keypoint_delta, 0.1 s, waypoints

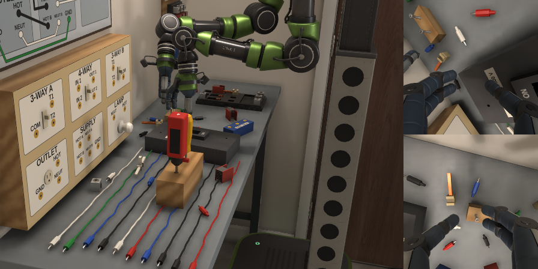R -111 542 1667, -5 100 6, -5 -6 100, 34, tips 0 -26 145, 12 25 147, -12 25 147. L -61 544 1524, -26 92 29, 50 39 -78, 43, tips 0 30 145, 12 -29 146, -12 -30 147. Base. Camera 1492, 1 38 93, 100 -4 0

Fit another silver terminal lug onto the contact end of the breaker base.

R476538460513499500506501491t500501500i500500500m500500500 L462497429493499487511509490t500500500i500500500m500500500 B499500500
